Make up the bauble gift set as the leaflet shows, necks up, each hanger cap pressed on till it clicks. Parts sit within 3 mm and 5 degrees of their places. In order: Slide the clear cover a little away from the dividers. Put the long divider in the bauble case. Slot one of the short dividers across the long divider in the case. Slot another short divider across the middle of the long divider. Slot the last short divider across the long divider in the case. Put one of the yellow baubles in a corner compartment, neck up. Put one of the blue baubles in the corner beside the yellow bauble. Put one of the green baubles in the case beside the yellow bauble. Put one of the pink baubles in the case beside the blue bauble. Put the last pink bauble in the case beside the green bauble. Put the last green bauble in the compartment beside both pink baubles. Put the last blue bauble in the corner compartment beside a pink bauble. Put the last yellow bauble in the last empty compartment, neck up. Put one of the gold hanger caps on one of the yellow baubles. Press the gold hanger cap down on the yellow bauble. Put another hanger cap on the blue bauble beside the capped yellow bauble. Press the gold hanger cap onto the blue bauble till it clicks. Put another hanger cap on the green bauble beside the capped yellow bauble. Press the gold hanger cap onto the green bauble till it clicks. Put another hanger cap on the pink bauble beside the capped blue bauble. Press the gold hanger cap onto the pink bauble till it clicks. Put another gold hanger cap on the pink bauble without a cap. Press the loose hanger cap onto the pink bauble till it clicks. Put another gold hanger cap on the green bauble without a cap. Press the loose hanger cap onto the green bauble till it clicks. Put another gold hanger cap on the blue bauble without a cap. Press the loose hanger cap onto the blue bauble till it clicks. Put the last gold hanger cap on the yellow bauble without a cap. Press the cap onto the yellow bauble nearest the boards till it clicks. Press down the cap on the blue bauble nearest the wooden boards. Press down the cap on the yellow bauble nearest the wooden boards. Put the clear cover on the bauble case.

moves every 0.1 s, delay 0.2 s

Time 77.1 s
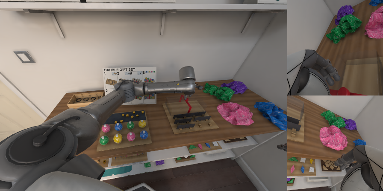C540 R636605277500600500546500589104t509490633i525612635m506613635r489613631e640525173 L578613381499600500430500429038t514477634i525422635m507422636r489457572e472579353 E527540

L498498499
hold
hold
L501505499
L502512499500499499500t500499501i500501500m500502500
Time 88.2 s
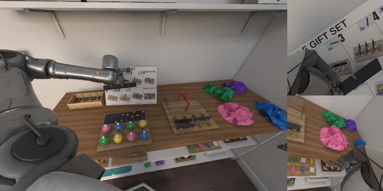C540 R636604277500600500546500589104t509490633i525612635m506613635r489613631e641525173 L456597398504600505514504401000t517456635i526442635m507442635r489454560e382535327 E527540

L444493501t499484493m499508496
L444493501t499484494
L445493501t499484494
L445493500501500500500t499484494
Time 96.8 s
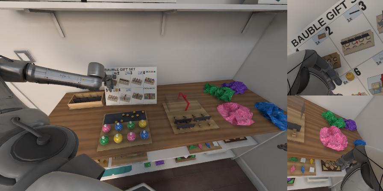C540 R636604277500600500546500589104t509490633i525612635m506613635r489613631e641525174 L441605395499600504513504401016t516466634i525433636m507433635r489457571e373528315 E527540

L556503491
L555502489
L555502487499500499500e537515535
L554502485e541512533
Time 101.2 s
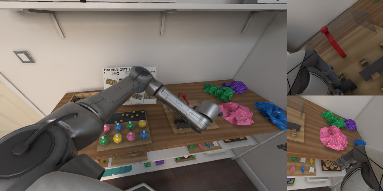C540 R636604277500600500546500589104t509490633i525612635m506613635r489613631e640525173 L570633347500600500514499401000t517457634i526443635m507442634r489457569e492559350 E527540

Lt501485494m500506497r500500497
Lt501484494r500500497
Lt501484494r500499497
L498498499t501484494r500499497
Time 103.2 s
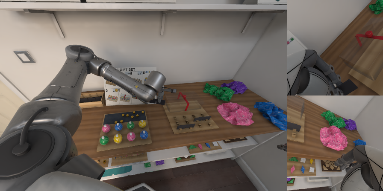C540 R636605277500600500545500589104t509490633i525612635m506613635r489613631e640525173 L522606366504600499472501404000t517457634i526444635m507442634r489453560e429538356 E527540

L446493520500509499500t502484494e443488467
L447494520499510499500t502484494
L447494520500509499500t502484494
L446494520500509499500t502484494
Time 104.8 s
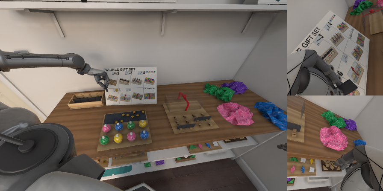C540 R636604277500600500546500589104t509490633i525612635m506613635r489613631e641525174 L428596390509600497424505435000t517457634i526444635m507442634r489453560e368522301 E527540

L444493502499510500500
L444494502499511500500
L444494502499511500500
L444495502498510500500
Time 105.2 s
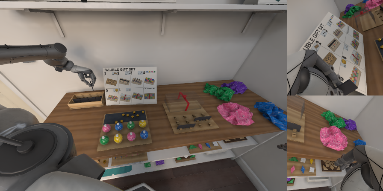C540 R637604277500600500545500589104t509490633i525612635m506613635r489613631e641525174 L400592392509599496415506448000t517457634i526444635m507442634r489453560e368522300 E527540

L444502502498511501500
L448509501498512501500
L460519501499512500500e523512543
L471527501499511500500e524520544
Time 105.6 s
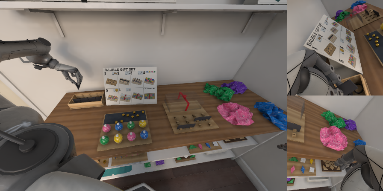C540 R637604277500600500546500589104t509490633i525612635m506613635r489613631e641525174 L379592393510599494408507460000t517457634i526444635m507442634r489453560e370524307 E527540

L480531501499511501500e519532538
L488543498498511501500e515544533
L494547497499510500500
L498538498499507500500
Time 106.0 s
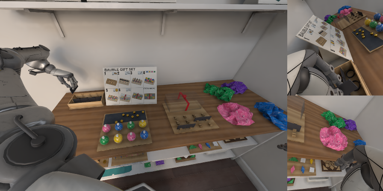C540 R636604277500600500545500589104t509490633i525612635m506613635r489613631e641525173 L367607393510599492403508478000t517457634i526444635m507442634r489453560e380537326 E527540

L500524498499504500500
L501510498
L501501498500501501500
L501498498
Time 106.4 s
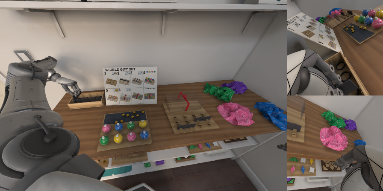C540 R637604277500600500546500589104t509490633i525612635m506613635r489613631e641525173 L366619393510599491402509484000t517457634i526444635m507442634r489453560e385548332 E527540

hold
Lt502483494i497510496
hold
hold
L502498498
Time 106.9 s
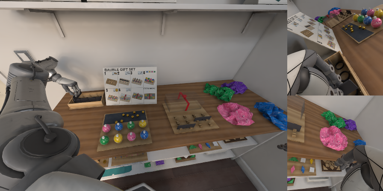C540 R636604277500600500546500589104t509490633i525612635m506613635r489613631e641525173 L366619393509599491401508485000t517457634i526444635m507442635r489453560e385549332 E527540

hold
hold
hold
L501499499e498501497
L502499499501498501500
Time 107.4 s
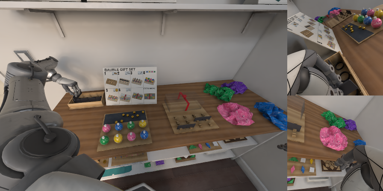C540 R636604277500600500546500589104t509490633i525612635m506613635r489613631e641525173 L366619393509599491401508485000t517457634i526444635m507442635r489453560e384548332 E527540

L502499498501497502500
L502498497501497502500
L503499497501497502500
L503502498501498501500e493498492
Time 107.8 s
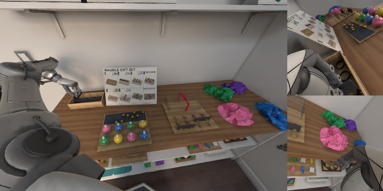C540 R636605277500600500545500589104t509490633i525612635m506613635r489613631e641526173 L367620393508599492402506483000t517457634i526444635m507442635r489453560e381546329 E527540

L501505498501499500500
L500507498
L500505499
L500503499
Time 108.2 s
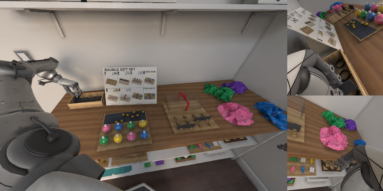C540 R636604277500600500546500589104t509490633i525612635m506613635r489613631e641525173 L367621393507600493402505480000t517457634i526444635m507442635r489453560e378544325 E527540

L501501500e500505499
L501500499502500500500e496501493
L500502497505500501500e491496491
L500502497506500501500
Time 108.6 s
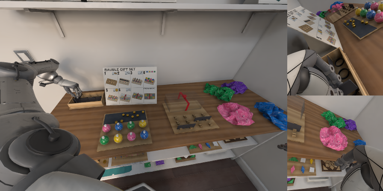C540 R636604277500600500546500589104t509490633i525612635m506613635r489613631e641525173 L368623393507600493402505480000t517457634i526443635m507442635r489453560e378545324 E527540

L500502496505500501500
L501502497504500500500
L500502497503500500500
L501501497502500500500e496500495
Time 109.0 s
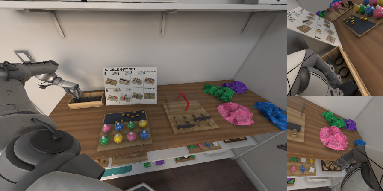C540 R637604277500600500546500589104t509490633i525612635m506613635r489613631e641525173 L368624392505600500402505480000t517457634i526444635m507442635r489453560e375543321 E527540

hold
hold
L500498499
L500499499
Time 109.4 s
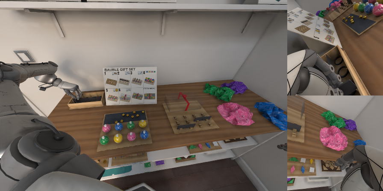C540 R637604277500600500546500589104t509490633i525612635m506613635r489613631e641525173 L368625392505600503402506480000t517457634i526444635m507442635r489453560e374542319 E527540

L500501500
L500505501
L501510500e500511502
L501515499i496511496m500505498e498515500
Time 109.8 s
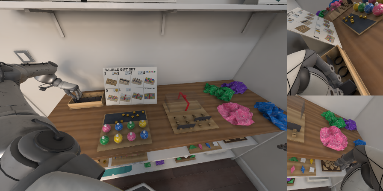C540 R637604277500600500546500589104t509490633i525612635m506613635r489613631e641525173 L367625392505600503402506480000t517457634i526444635m507442635r489453560e374543319 E527540

L500517499e500515502
L500516499e501514504
L501509499e499510501
L501502499
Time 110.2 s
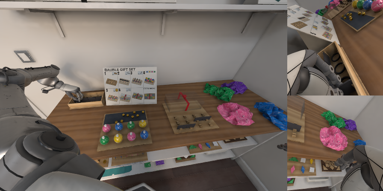C540 R637604277500600500546500589104t509490633i525612635m506613635r489613631e641525174 L367632392506600502402506480000t517457634i525444636m507442635r489453560e374548320 E527540

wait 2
Lt502487495i499507497m499504498
Lt501496498i500503499m500501499
Lt500501500i500499500m500499500
hold
Li499499500m500499500
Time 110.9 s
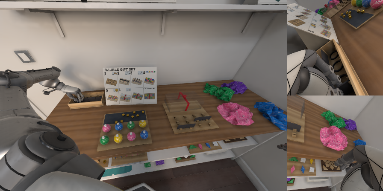C540 R637604277500600500546500589104t509490633i525612635m506613635r489613631e641525174 L367634392505600503402506480000t517458634i525443636m507442635r489453560e373550320 E527540

Lt500501500i499499500m500499500
Lt500502500i499497500m500497500
Lt499507500i500492500m500493501r500501503
Li501492500r500501506
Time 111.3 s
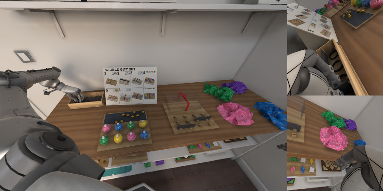C540 R637604277500600500546500589104t509490633i525612635m506613635r489613631e641525173 L367634392505600503402506480002t517459634i525442636m507440635r489453560e373550320 E527540

Lt499504500
Lr500501506
Lt500499500r500502505
L500497499r500502504
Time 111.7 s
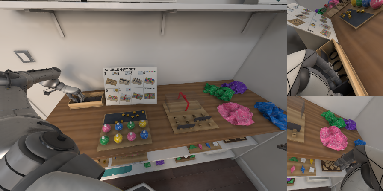C540 R637604277500600500546500589104t509490633i525612635m506613635r489613631e641525173 L368634392505600503402506480015t516466634i525434636m507434636r489454565e373550320 E527540

L500489499
L501480499t500501500r500500501
L501469499500498500500t500501500r500500501
L502461499500495500500
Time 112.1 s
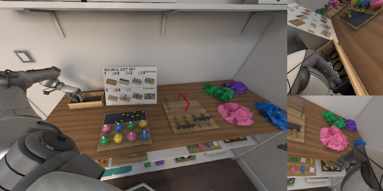C540 R637604277500600500546500589104t509490633i525612635m506613635r489613631e641525173 L367633392505600503402506480015t516465634i525433636m507434636r489457570e373549319 E527540

L510453498499492500500
L519451497499489500500
L533459495500487500500
L546472493500486500500
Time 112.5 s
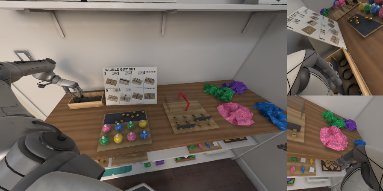C540 R637604277500600500546500589104t509490633i525612635m506613635r489613631e641525173 L369617392505600502404505473016t516466634i525433636m507434636r489457571e371537314 E527540

L553486493500487500500
L556497493500489499500
L557503493500490499500
L556505493500490499500
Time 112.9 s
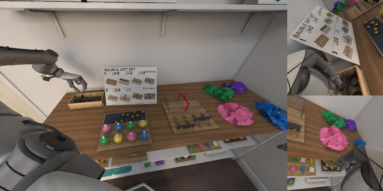C540 R637604277500600500546500589104t509490633i525612635m506613635r489613631e641526174 L387605391503600502411504455016t516466634i525433636m507434636r489457571e370520304 E527540

L556505493500490500500
L556505493500490500500
L553504494501491499500e507495507
L549504494501491499500
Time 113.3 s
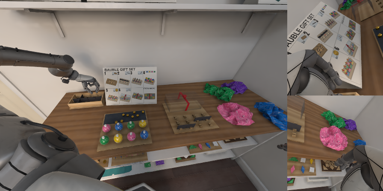C540 R637604277500600500546500589104t509490633i525612635m506613635r489613631e641525174 L411607388502600501419503442016t516466634i525433636m507434636r489457571e372514301 E527540

L545504495501492500500
L543504494501494499500e504505511
L540504493500494498500e489530508
L541505494501493498500e474566507
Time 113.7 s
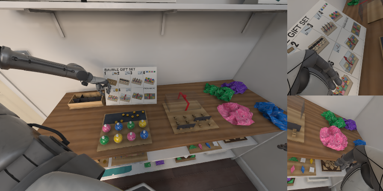C540 R636604277500600500546500589104t509490633i525612635m506613635r489613631e641525174 L432608386501600501428502431016t516466634i525433636m507434636r489457571e375511305 E527540

L546505495501491499500e475598514
L552504493501490499500
L556504490501490500500
L557504487501490500500
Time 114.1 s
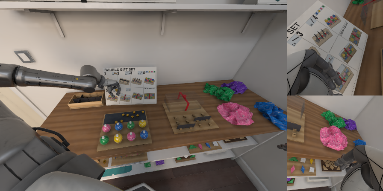C540 R636604277500600500546500589104t509490633i525612635m506613635r489613631e641525174 L451611383502600501435502424016t516466634i525433636m507433636r489457571e368536309 E527540

L556505483500490500500
L554505480500490500500
L553504479500490500500
L552504478500490500500
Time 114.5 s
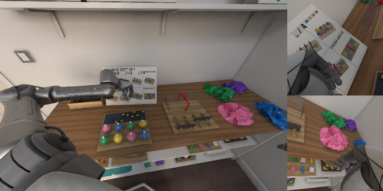C540 R636604277500600500546500589104t509490633i525612635m506613635r489613631e641525173 L475613378502600502448502415016t516466634i525433636m507433636r489457571e377569323 E527540

L551504477500490500500
L551504477499490501500
L552504477499491501500
L552504477499491500500e571520518
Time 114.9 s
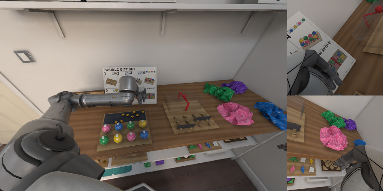C540 R636604277500600500546500589104t509490633i525612635m506613635r489613631e640525173 L498615369502600502462502407016t516466634i525433636m507433636r489457571e401588338 E527540

L551504476500490500500e570514514
L551505476500490501500e567499515
L551505477499490501500e565484516
L551504478499490500500e562476514
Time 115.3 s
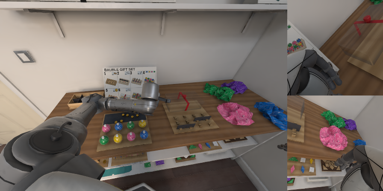C540 R636604277500600500546500589104t509490633i525612635m506613635r489613631e640525173 L523617358501600501478501402016t516466634i525433636m507433636r489457571e438597348 E527540

L550503478499491499500e561470511
L550503477500491500500e561466507
L550504477500490500500e563469500
L549505477499490499500e561470494
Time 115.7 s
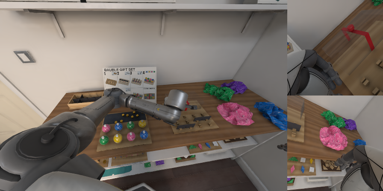C540 R636605277500600500546500589104t509490633i525612635m506613635r489613631e640525173 L543619350500600501491501400016t516466634i525433636m507433636r489457571e459588352 E527540

L547507478499490499500e558471489
L538508483499491499500e548473488
L525509488499494499500e532481490
L512507494499497499500e517489494
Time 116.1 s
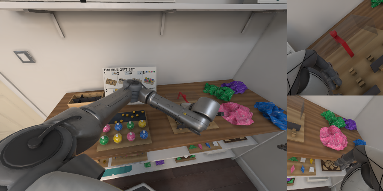C540 R636605277500600500546500589104t509490633i525612635m506613635r489613631e640525173 L567623339499600500509500400016t516466634i525433636m507433636r489457571e490572348 E527540

L503503498e507497497
Le502500499
L498499499500500500500
hold
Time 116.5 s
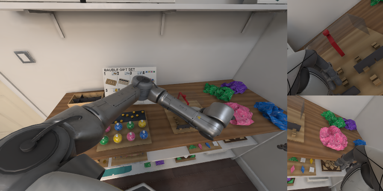C540 R636605277500600500545500589104t509490633i525612635m506613635r489613631e640525174 L572626337500600500513500401016t516466634i525433636m507433636r489457571e494569347 E527540

hold
hold
hold
L497500500
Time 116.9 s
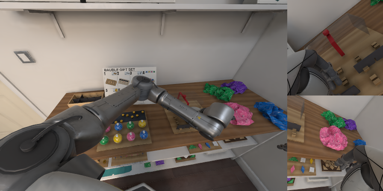C540 R636605277500600500546500589104t509490633i525612635m506613635r489613631e640525174 L572626337499600500514500401016t516466634i525433636m507433636r489457571e495569347 E527540

hold
hold
hold
L498505499501500499500e502496500
L497512498t500498500i500503500m499503500e502491501
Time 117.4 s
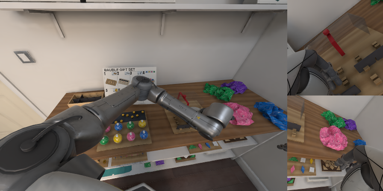C540 R636605277500600500546500589104t509490633i525612635m506613635r489613631e640525173 L572626337500600499513500401016t516466634i525433636m507433636r489457571e494570347 E527540

L498515499t501495500i500506500m499506500e505487500
L499514500t501495500i500506500e506488499
L499508500t501495500i500507499m500506499e504493499
Lt501495500i500507499m500506499
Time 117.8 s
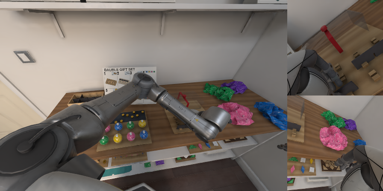C540 R636604277500600500546500589104t509490633i525612635m506613635r489613631e640525173 L572631337500600501513501401009t516463634i525437636m506437636r489457571e495566347 E527540

Lt501496500m500505500
Lt500499500i500502500m500501500
Lt501493498i499502499m500502499r500500499
Lt501486495i499505498m500504497r500500497
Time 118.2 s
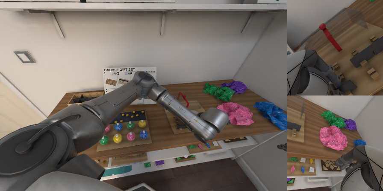C540 R636605277500600500546500589104t509490633i525612635m506613635r489613631e640525173 L572633337500600500514500401001t517460635i526443636m507443636r489457571e496564347 E527540

L499498499t502482493i498507497m500507496
L499491499t501484494r500500497
L498483500t501484494i498509496m499508496r500500497e501480502
L496473501500503500500t501484494r500500497e499468504
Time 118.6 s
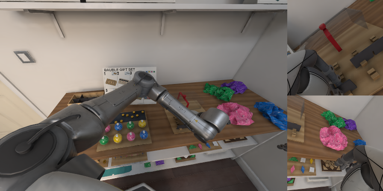C540 R636605277500600500546500589104t509490633i525612635m506613635r489613631e640525173 L572632337500600500514500401000t517457634i525443635m507443635r489457568e496563347 E527540

L493465502500506499500t501484494r500500497e492466507
L482461507500509499500t501484494r500499497
L469461514500512499500t501484494r500499497
L458469519500513499500t501484494r500499497
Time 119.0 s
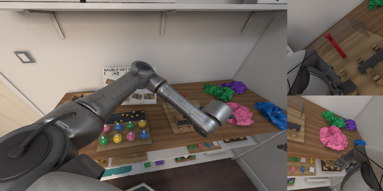C540 R636605277500600500546500589104t509490633i525612635m506613635r489613631e640525174 L570620338501600501507501400000t517457634i526443635m507443635r489456565e494553349 E527540

L452479522500512499500t501484494e438482517
L449487524500511500500t501484494r500499498e434487513
L448491524499510500500t501484494
L448494523499510500500t501484494r500498499
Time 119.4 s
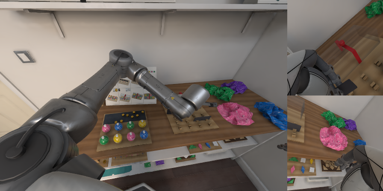C540 R636604277500600500545500589104t509490633i525612635m506613635r489613631e640525173 L552609346503600501489501401000t517457634i526443635m507443635r489455562e472543357 E527540

L447494524500510499500t501484494
L447494524500510499500t501484494
L447493524500510499500t501484494
L448493524500510499500t501484494
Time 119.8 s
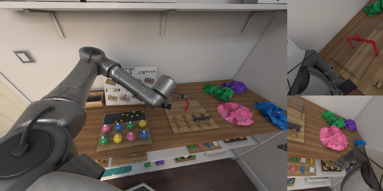C540 R636604277500600500545500589104t509490633i525612635m506613635r489613631e640525173 L530606356504600500474501404000t517457634i526443635m507443635r489453560e440540358 E527540

L448494524500510499500t501484494
L448494524500510499500t501484494
L448494524500510499500t501484494e446485464
L448493524500510499500t501484494e452483462
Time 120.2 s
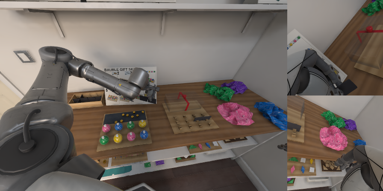C540 R636604277500600500546500589104t509490633i525612635m506613635r489613631e640525173 L508603367505600499459502409000t517457634i526443635m507443635r489453560e409537349 E527540

L447493523500510499500t501484494e458484461
L446493521500509499500t501484494
L446493518500510499500t501484494
L445493516500510499500t501484494
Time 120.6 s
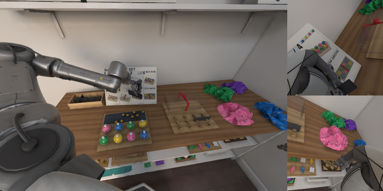C540 R636605277500600500545500589104t509490633i525612635m506613635r489613631e640525173 L485601377506600498445502416000t517457634i526443635m507443635r489453560e387531332 E527540

L445493514500510499500t501484494
L445492512500510500500t501484494
L444492510500510500500t501484494
L443493508500510500500t501484494
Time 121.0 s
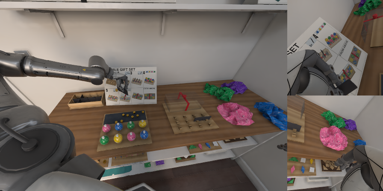C540 R636605277500600500546500589104t509490633i525612635m506613635r489613631e641525173 L462598384508600497433503425000t517457634i526443635m507443635r489453560e375525315 E527540

L443493507500510500500t501484494
L444492506500511500500t501484494
L445492506499511500500t501484494
L445493506499511500500t501484494
